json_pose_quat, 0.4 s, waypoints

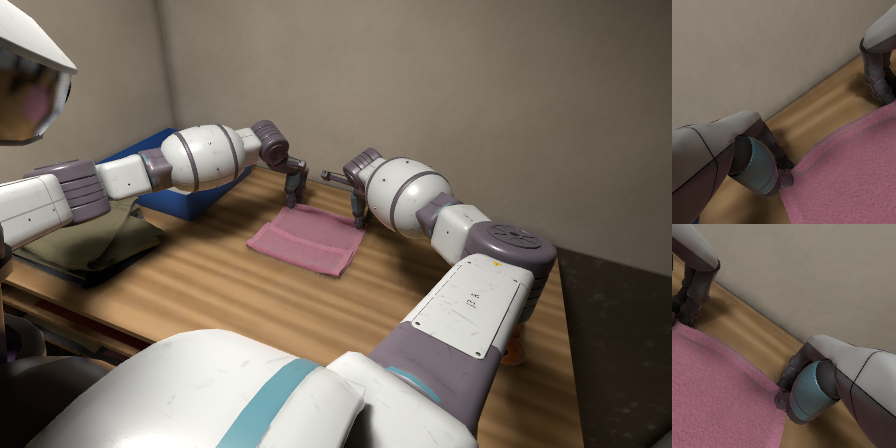R 928 -39 25, -3 -2 -100, 100 1 -3, 3, tips 24 50 150, 30 72 153, 6 74 153. L 942 182 26, -5 0 -100, -100 5 5, 0, tips 22 -45 154, 30 -65 155, 5 -63 153. Base. Camera 16 -247 683, 77 24 -58, 35 -93 9
{"right": {"position": [0.928, -0.039, 0.025], "rotation": [0.004, -0.704, -0.710, 0.019], "gripper": 0.003, "thumb": [0.024, 0.050, 0.150], "index": [0.030, 0.072, 0.153], "middle": [0.006, 0.074, 0.153]}, "left": {"position": [0.942, 0.182, 0.026], "rotation": [0.016, 0.690, -0.724, -0.017], "gripper": 0.000, "thumb": [0.022, -0.045, 0.154], "index": [0.030, -0.065, 0.155], "middle": [0.005, -0.063, 0.153]}, "base": [0.000, 0.000, 0.000]}

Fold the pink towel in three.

{"right": {"position": [0.915, -0.037, 0.042], "rotation": [-0.011, -0.704, -0.710, -0.006], "gripper": 0.000, "thumb": [0.025, 0.075, 0.139], "index": [0.029, 0.053, 0.145], "middle": [0.007, 0.064, 0.149]}, "left": {"position": [0.928, 0.180, 0.043], "rotation": [-0.005, 0.690, -0.724, 0.005], "thumb": [0.026, -0.082, 0.137], "index": [0.029, -0.041, 0.143], "middle": [0.006, -0.054, 0.149]}}
